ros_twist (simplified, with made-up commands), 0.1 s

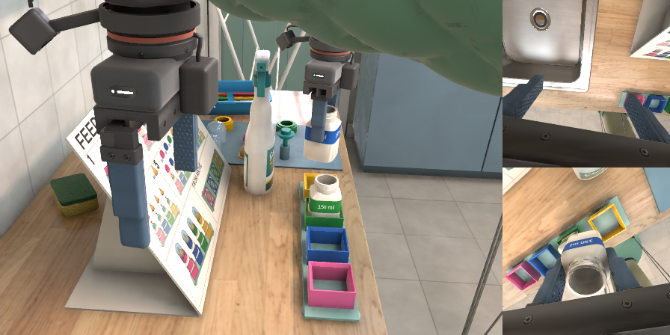R 525 76 1083, 0 0 -100, -21 -98 0, 51. L 633 527 1207, 0 0 -100, 0 -100 0, 110. Base. Camera 492 874 1430, 17 -86 -48, -98 -20 2

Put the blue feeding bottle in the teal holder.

right_twist: {linear: {x: -0.046, y: 0.212, z: 0.005}, angular: {x: -0.02, y: 0.01, z: 0.72}}
right_gripper: {position: 0.041}
left_twist: {linear: {x: 0.000, y: 0.000, z: 0.000}, angular: {x: 0.00, y: 0.00, z: 0.00}}
left_gripper: {position: 0.110}
cmd_vel: {linear: {x: 0.000, y: 0.000}, angular: {z: 0.00}}
